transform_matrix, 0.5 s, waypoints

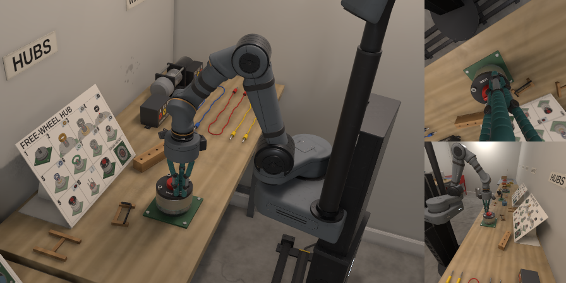R 366 228 108, 0 0 -100, -41 91 0, 12. Base. Camera -206 1168 1013, 38 -75 -55, -87 -49 7
matrix: -0.912 -0.409 0.000 0.366 -0.409 0.912 -0.002 0.228 0.001 -0.002 -1.000 0.108; gripper: 0.012
base: 0.000 0.000 0.000

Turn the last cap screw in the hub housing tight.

matrix: -0.892 -0.452 0.000 0.365 -0.452 0.892 -0.003 0.228 0.001 -0.002 -1.000 0.113; gripper: 0.027
